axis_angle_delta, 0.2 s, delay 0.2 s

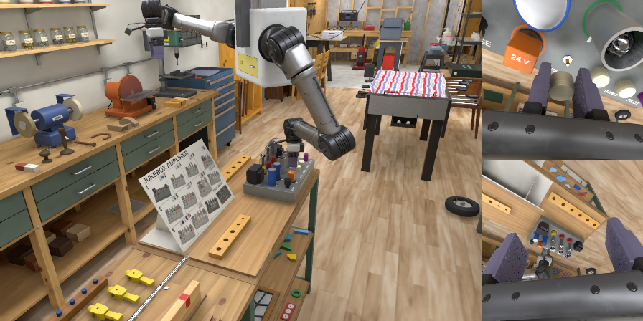R 415 -171 627, 0 0 -100, 0 -100 0, 94. L -104 54 142, 0 0 -100, -47 -88 0, 28. Base. Camera 624 1345 808, -32 -86 -41, -93 36 -2

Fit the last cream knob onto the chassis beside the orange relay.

right position: 0.1 0.0 0.0
left position: -0.7 -0.8 -3.1; rotation: 0.03 -0.02 -1.00 1.9; gripper: 0.0
base: 0.0 0.0 0.0
